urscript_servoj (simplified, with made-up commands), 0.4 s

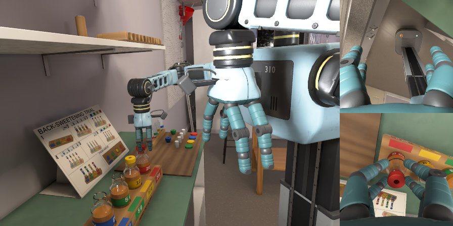R joints 82 68 -87 117 -95 87 151, 422 -265 165, 0 1 -100, 20 98 1, 23, tips 19 -20 131, 19 20 131, -19 21 131, -19 -22 131. L joints 114 64 -87 131 -66 101 -20, 331 201 331, 0 0 -100, 0 -100 0, 112, tips 19 66 131, 19 -66 131, -19 -66 131, -19 66 131. Torso joints 832. Base. Camera 517 514 485, -24 -94 -25, -96 26 -6
right: servoj([1.4227, 1.1810, -1.5116, 2.0408, -1.6540, 1.5174, 2.6273])
right: rq_move(202)
right: set_thumb([0.019, -0.020, 0.131])
right: set_index([0.019, 0.020, 0.131])
right: set_middle([-0.019, 0.021, 0.131])
right: set_ring([-0.019, -0.022, 0.131])
left: servoj([1.9848, 1.1166, -1.5106, 2.2898, -1.1436, 1.7690, -0.3488])
left: rq_move(0)
left: set_thumb([0.019, 0.066, 0.131])
left: set_index([0.019, -0.066, 0.131])
left: set_middle([-0.019, -0.066, 0.131])
left: set_ring([-0.019, 0.066, 0.131])
set_torso([0.832])
set_base([0.000, 0.000, 0.0000])

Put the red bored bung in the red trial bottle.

right: servoj([1.4103, 1.1780, -1.5188, 2.0345, -1.6656, 1.5029, 2.6251])
right: rq_move(200)
right: set_thumb([0.019, -0.019, 0.131])
right: set_middle([-0.019, -0.003, 0.121])
right: set_ring([-0.019, 0.002, 0.122])
left: servoj([1.9840, 1.1143, -1.5114, 2.2867, -1.1446, 1.7689, -0.3498])
set_base([0.000, 0.000, 0.0003])
